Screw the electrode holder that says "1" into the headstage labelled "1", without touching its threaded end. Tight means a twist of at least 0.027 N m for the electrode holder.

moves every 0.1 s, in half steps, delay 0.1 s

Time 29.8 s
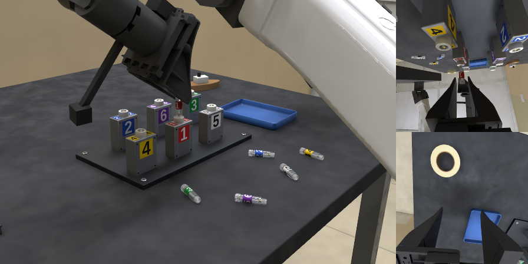C522 R559557461500600500446500416075 L497550413561558554433501574023

L497506504500456498500
L498502498500426498500
L495492503502408498500
L499488504504396499500
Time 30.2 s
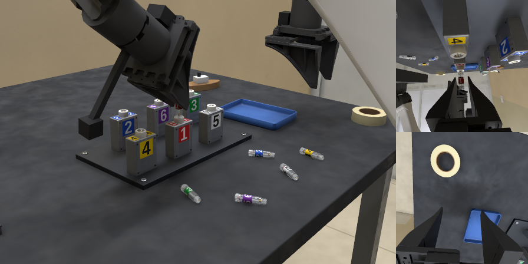C522 R559557461500600500446500416075 L495552414544558568415502553023

L495488503504392499500
L494492499502390498500
L490494496502386498500
L490494496504386499500
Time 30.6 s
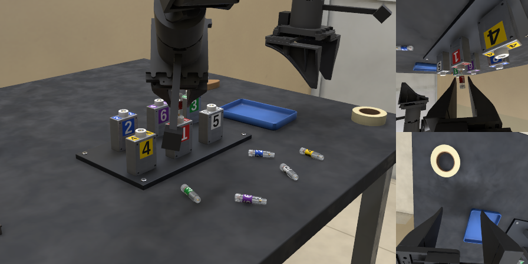C522 R559557461500600500446500416075 L495551415488557581401503484023

L493494495504388499500
L494494497502390500500
L496496499502398500500
L498498500502414500500
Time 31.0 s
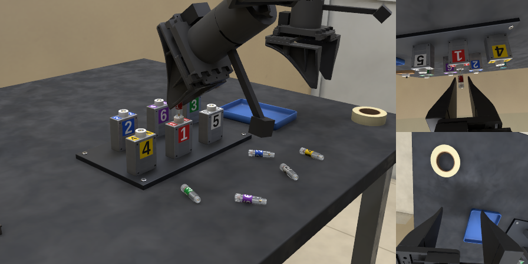C522 R559557461500600500446500416075 L493550413431557544449505414023

L501500496500438500485
L502500498500464500500
hold
hold
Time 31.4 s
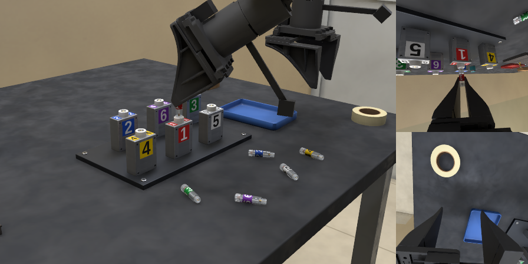C522 R559557461500600500446500416075 L493550413419557516484506401009

L500502502500504502500
L500502502500522502497
L499502504500544502500
L505504507500572500500
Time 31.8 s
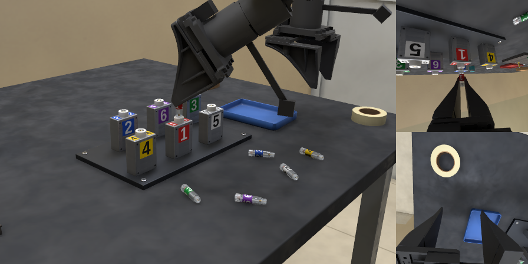C522 R559557461500600500446500416075 L492550413420556519480505402009

L507504509498592500500
L509504509500606500500
L511502510500612502500
L513502508500614502500
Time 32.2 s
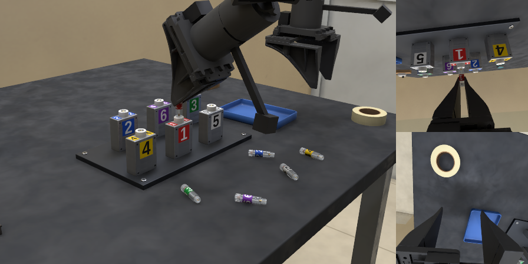C522 R559557461500600500446500416075 L493550414442557559431504428009

L514504504500614502500
L512502502500616502500
L510502500500616502500
L509502497500612502500
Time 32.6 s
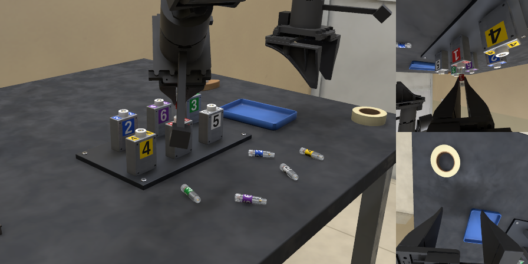C522 R559557461500600500446500416075 L495551414507557582400502507009

L507502495500604502500
L505500497500586502500
L503498496500566500514
L503498496500538500500
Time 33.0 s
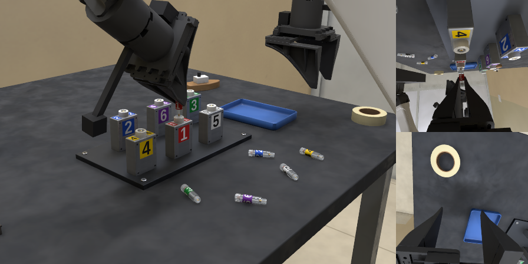C522 R559557461500600500446500416075 L496551413552558563422502562009

hold
hold
hold
hold
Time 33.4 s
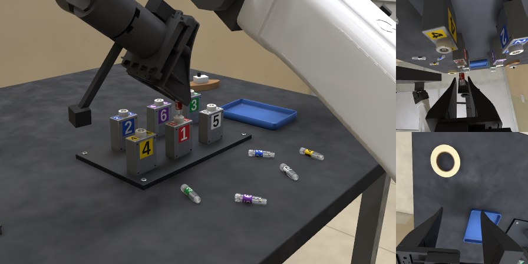C522 R559557461500600500446500416075 L496551413561558554433502574023

L499502506500478500500
L497500508500454498500
L498496500500428498500
L497488504504410501500
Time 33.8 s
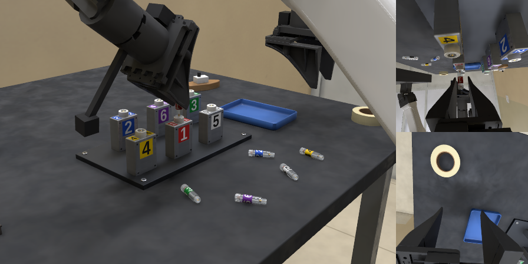C522 R559557461500600500446500416075 L496552414550558564420503560023

L499490504504398501500
L497492504504394499500
L494494499503390496500
L493494495503388496500
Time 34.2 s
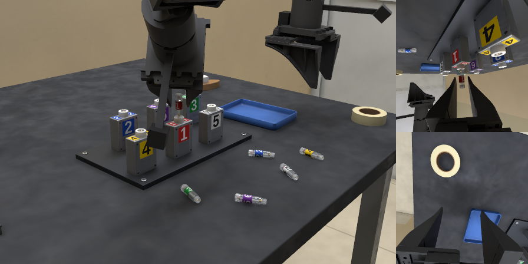C522 R559557461500600500446500416075 L495551415497557582400502495023

L493494495504388499500
L492492497504388501500
L492492497504394501500
L494496499502400500500
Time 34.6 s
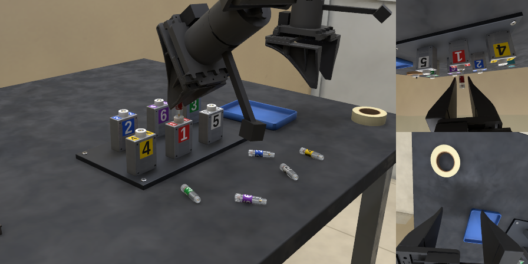C522 R559557461500600500446500416075 L494551414441557557432504426023

L498500498502418500500
L501502496500436500485
L503502496500464500500
hold
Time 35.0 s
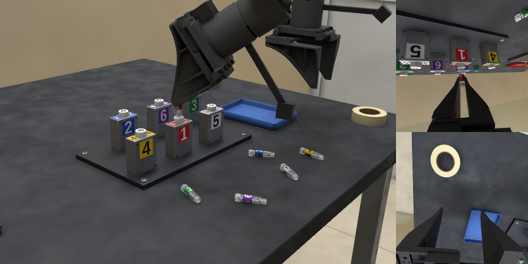C522 R559557461500600500446500416075 L493550413420557521478505403009

L502500502
L502500502498502500497
L499500504498520502500
L503500507500544502500
